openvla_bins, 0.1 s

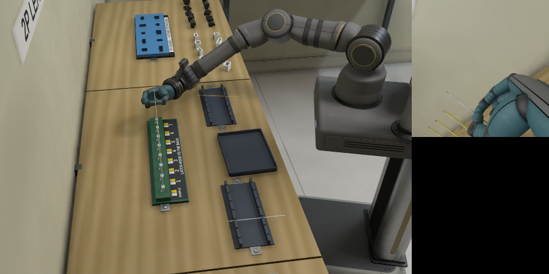R -138 -87 1272, 13 50 -86, -99 13 -8, 0, tips 15 34 90, 16 42 91, 5 37 55. Base. Camera 1647, 0 -78 -63

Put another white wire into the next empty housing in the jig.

128 128 128 128 128 128 0 128 128 128 128 128 128 128 128 129 128 128 128
